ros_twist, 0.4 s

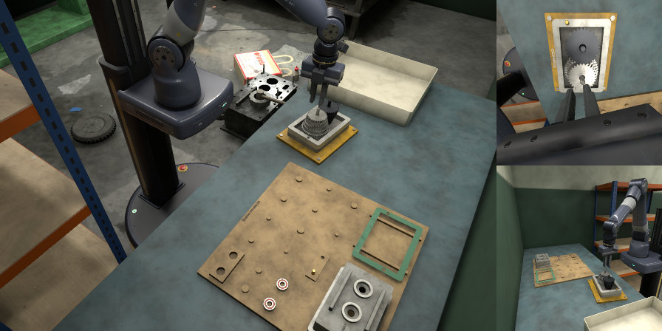R 464 172 160, 1 -4 -100, 99 12 0, 17. Base. Camera 800 -662 811, -39 56 -73, 82 58 0

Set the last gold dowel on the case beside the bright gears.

twist: {linear: {x: 0.094, y: -0.210, z: -0.028}, angular: {x: -0.05, y: -0.01, z: 0.06}}
gripper: {position: 0.017}
cmd_vel: {linear: {x: 0.000, y: 0.000}, angular: {z: 0.000}}
